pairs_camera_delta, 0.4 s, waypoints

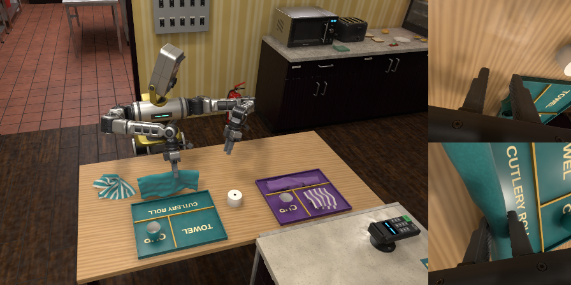R -183 150 1574, 8 97 25, 29 22 -93, 22. L 68 42 1714, -27 92 30, 36 38 -85, 28. Base. Camera 1178, 4 -81 -58

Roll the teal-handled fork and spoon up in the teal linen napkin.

R: position x=+6 y=+23 z=-18 rotation rx=-3.9 ry=+0.6 rz=-1.1 grip=-2
